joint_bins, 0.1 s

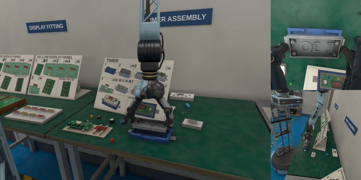R joints -24 78 -8 118 -31 -14 -76, 448 94 846, -6 -4 -100, -62 79 0, 133, tips 0 -82 176, 30 99 175, 0 75 178, -30 99 175. Torso joints 872. Base. Camera 86 -453 1216, 46 82 -34, 86 -50 -5

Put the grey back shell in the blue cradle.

128 129 128 128 128 128 128 198 128 128 128 128 128 128 128 128 128 128 128 128 128 128 128 128
